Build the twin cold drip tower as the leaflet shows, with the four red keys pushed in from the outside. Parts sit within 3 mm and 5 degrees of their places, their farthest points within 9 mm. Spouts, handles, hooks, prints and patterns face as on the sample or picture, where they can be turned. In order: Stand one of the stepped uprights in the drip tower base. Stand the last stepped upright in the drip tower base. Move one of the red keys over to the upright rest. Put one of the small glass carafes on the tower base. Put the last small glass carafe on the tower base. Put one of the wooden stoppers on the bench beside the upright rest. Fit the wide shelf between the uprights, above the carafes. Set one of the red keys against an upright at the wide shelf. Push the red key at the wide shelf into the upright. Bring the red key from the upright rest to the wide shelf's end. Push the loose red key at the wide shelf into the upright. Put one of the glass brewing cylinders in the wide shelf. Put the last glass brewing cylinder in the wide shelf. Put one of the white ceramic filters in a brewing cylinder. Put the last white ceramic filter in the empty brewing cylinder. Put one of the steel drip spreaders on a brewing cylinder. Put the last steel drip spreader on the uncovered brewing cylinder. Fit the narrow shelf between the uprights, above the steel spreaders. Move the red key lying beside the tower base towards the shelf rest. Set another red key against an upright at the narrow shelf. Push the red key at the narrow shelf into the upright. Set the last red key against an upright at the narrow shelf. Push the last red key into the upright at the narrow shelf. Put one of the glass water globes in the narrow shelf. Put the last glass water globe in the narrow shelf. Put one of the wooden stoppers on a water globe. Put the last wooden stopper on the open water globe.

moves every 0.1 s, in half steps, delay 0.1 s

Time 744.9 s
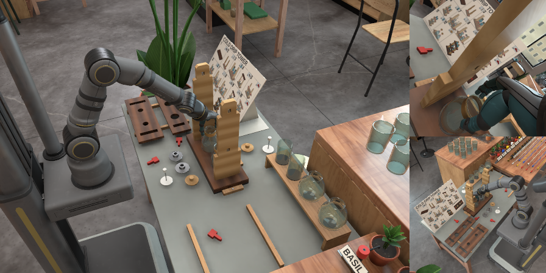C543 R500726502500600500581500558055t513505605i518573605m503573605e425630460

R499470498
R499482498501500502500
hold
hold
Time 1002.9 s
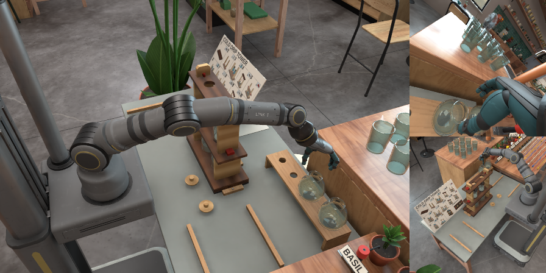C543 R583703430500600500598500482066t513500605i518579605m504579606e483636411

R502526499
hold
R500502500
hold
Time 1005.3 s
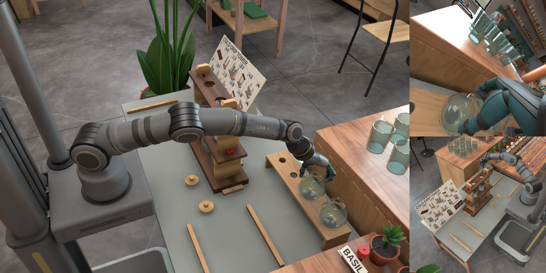C543 R583716430500600500599500483066t513500605i518578605m504579606e486642412

Rt500507500i500492500m500492500
Rt500511500i500488500m500488500
Rt500511500i500489500m500488500
Rt500510500i500489500m500488500
Rt500509500i500498500m500494500
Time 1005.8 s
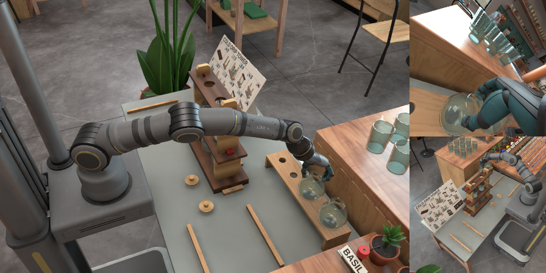C543 R583716430500600500599500483043t513510605i518566606m504566606e486642412

Rt500505499i500497499m500499499
Rt501518497i500489498m500495498
Rt502529492i499480495m500490496
Rt502532491i499478495m500488497
Rt502533490i499476494m500485496
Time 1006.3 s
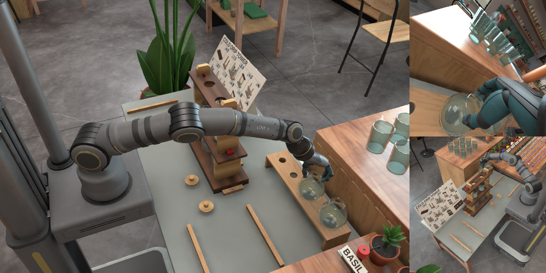C543 R583716430500600500599500483039t513513605i518565605m503565605e486642412

hold
Rt503533489
R500490500t503534489i499478494
R500478500
R500462500
R499452498
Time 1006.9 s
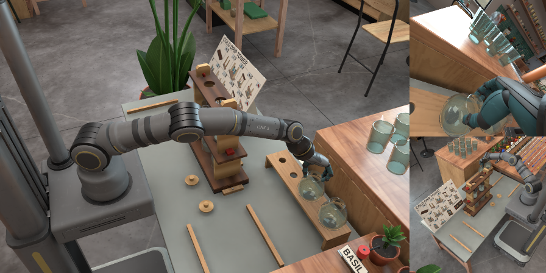C543 R583715430500600500599500483039t513513605i518564605m503565605e486642412

R499446498
R500444500
R499438505500502500500
R494430513500504500500
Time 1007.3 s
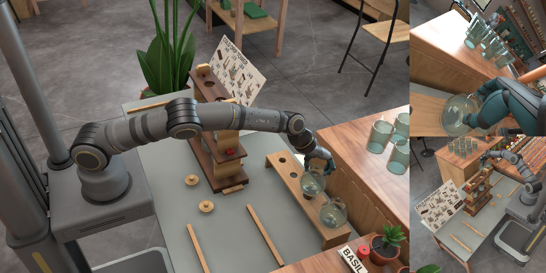C543 R583706430500600500599500483039t513513605i518564605m503565605e484637411

R482414529500506500500
R473400544500508500500e475452513
R462390553499508498500
R452388557499510498500
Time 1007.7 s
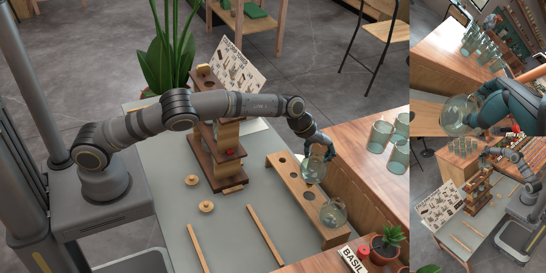C543 R580691435500600500598500480039t513513605i518564605m503565605e480629413

R444390559499508498500t502533490m501487497
R440392559499508498500
R434394558499510498500
R431396555499512498500
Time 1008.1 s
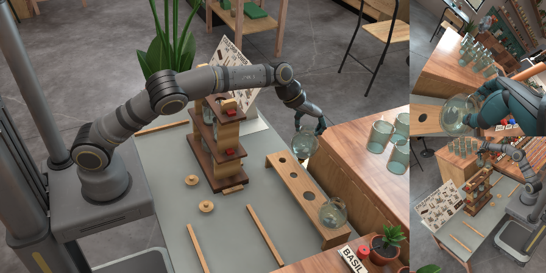C543 R573675444501600499597498475039t513513605i518564605m503565606e474621416

R425398554500514500500t502531491i499480495m501488496
R421402554500516500500t502530491
R415406553500520500500
R412410552500524500500
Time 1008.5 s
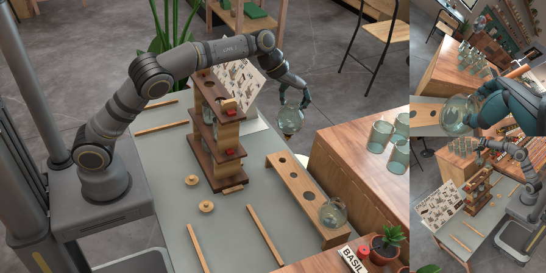C543 R559656455502600499594497467039t513512605i518564605m503565605e464611421

R409414550501528502500t502532491
R406416549501530502500
R401422550502530503500
R398426547502530503500
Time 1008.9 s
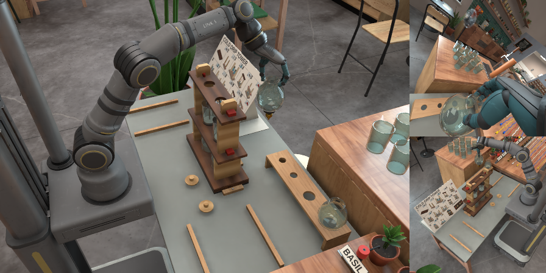C543 R545643463502600499589498454039t512512605i518564605m503565605e458608425

R393432547502526503500
R389440545501522502500
R387456542499516503500
R392474537499510503500
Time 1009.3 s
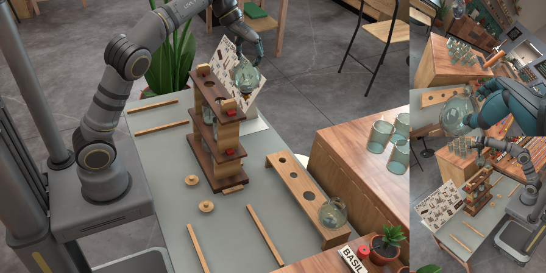C543 R524630472501600500579499439039t512512605i518564605m503565605e450605430

R416504527
R445526517501502502500
R475538505
R491534501
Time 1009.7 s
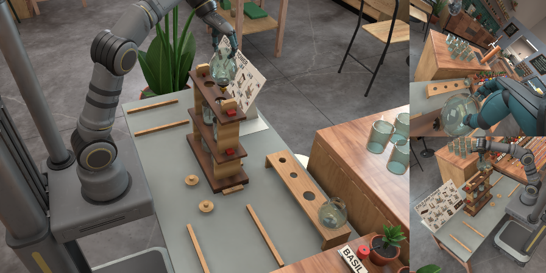C543 R511630477500600500577499437039t512512605i518564605m503565605e445602429

R499520498
R502508499
hold
hold
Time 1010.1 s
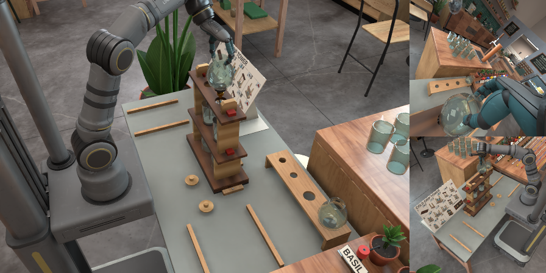C543 R510635477500600500577500436039t512512605i518564605m503565605e444602428

Rt503532490i499479494
hold
hold
R502498496t503534489i499478494m501487496
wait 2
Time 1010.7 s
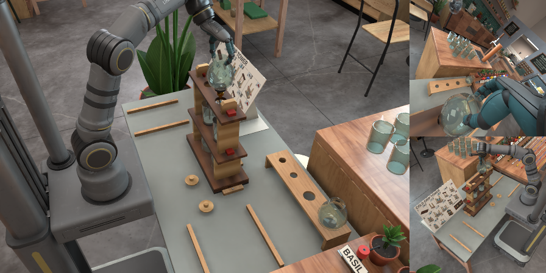C543 R510635477500600500577500437039t512512604i517564605m503565605e444602428

hold
hold
R502502499498500501500e511502498
R504506500
R504514500499500503500
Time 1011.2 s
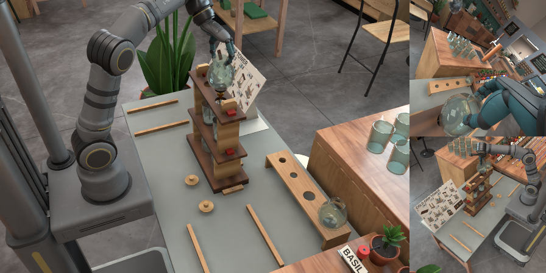C543 R510635477500600499577500437039t512512604i517564605m503565605e445602428

R504520500
R500528500
R499534498
R501538497
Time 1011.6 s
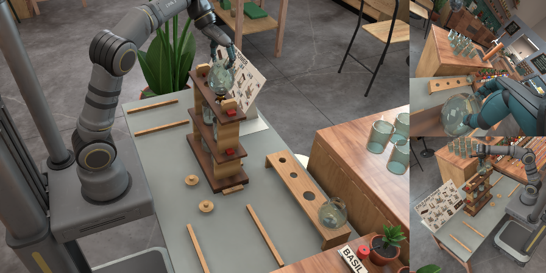C543 R510639477499600500577501437039t512512604i517564605m503565605e446602427

R501538497
R502532499
R502524499
R502518499
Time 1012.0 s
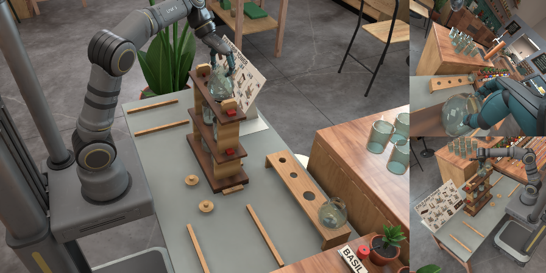C543 R510646477499600500577501437039t512512604i517564605m503565605e445602427

R501516497
R501512497
R501510497
hold
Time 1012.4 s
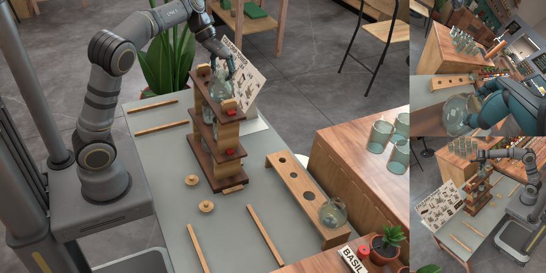C543 R510649477499600500577501437039t512512604i517564605m503565605e445602427

R502502499
R502500499
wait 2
R502502499t502518497i500489498m501493499
Rt500501500i500499500m500499500
Rt500499500i500501500m500501500
Rt500499500i500502500m500502500
Rt500499500i500502500m500502500
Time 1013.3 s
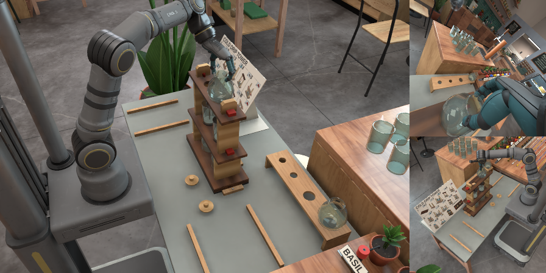C543 R510649477499600500577501437043t512510605i517565605m503565606e445602427

Rt500498500i500503500m500503500
Rt500493500i500508500m500508500
Ri500508500m500508500
Rt501496500m500505500
hold
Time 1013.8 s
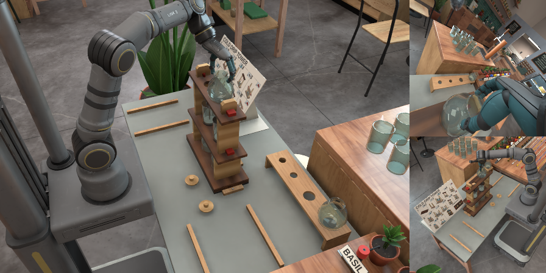C543 R510649477499600500577501437057t512504605i517574605m503574606e445602427

R502494499
R501484497t500501500
R507468491t500496500i500504500m500505500
R516452481502500499500
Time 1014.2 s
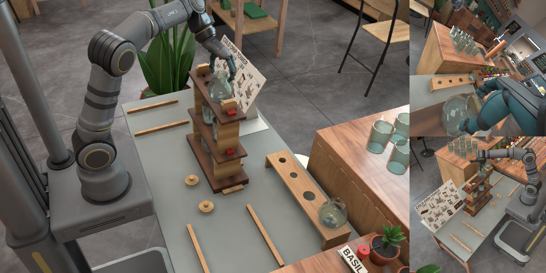C543 R510647477499600500577501437060t513503605i517576605m503575606e445602427

R537452461505500497500
R563466437507498496500
R582488419510498494500
R592508408512496493500
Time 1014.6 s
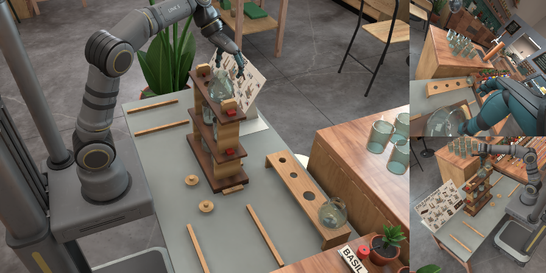C543 R519641469501600503578501437067t513499605i517578605m503579606e444601424

R593522407514496492500
R593532407516494492500
R593540410516494492500
R592544412516494492500
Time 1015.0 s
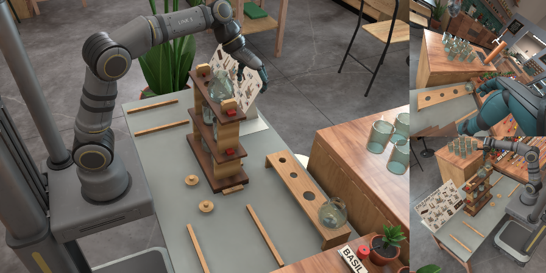C543 R533645455504599511579503439067t513499605i517578605m503579606e444600420

R590550413515496491500
R590554416514498492500
R588558417514498492500
R589562419512500493500
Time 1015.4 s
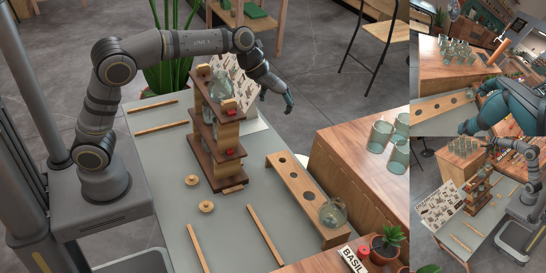C543 R549653441508598520581505442067t513499605i517578605m503579606e448601416

R587564423509500492500e559532470
R587568423508502493500
R583570425505504492500
R582574427503506493500
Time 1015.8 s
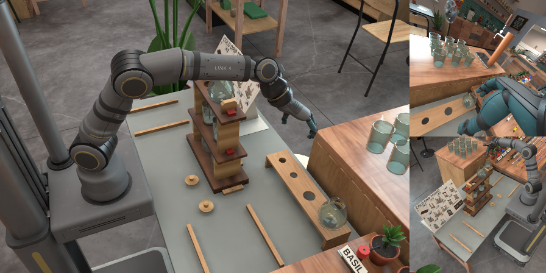C543 R564664428512596525581505442067t513499605i517578605m503579606e458606411

R582576430502506492500
R580580431500506493500
R579584434500506493500
R576588436500506493500
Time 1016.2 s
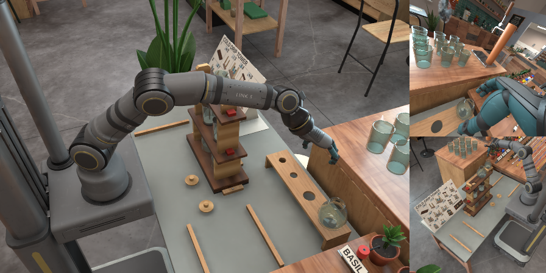C543 R579679414516595526579503439067t513499605i517579605m503579606e473619407

R572594441500506493500
R565598445500506493500
R552600458501504495500
R537594473
